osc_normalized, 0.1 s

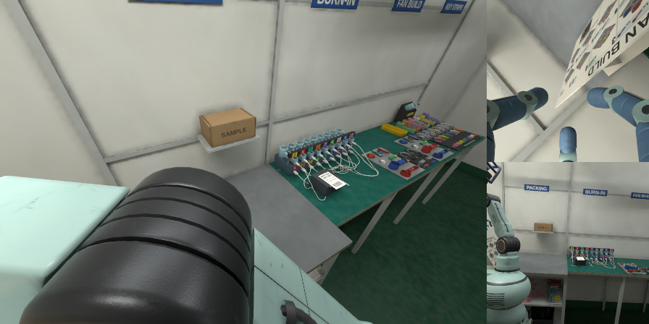R 435 373 367, 54 -42 -73, 8 89 -45, 44, tips 0 -30 147, 26 15 147, -26 15 147. Base. Camera 50 170 731, 71 -38 -59, -47 -88 0

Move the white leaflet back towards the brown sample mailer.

[-0.005, 0.019, -0.038, 0.000, 0.000, 0.000, 0.38, 0.000, 0.000, 0.000, 0.000, 0.000, 0.000, 0.000, 0.000, 0.000, 0.000, 0.000, 0.000]
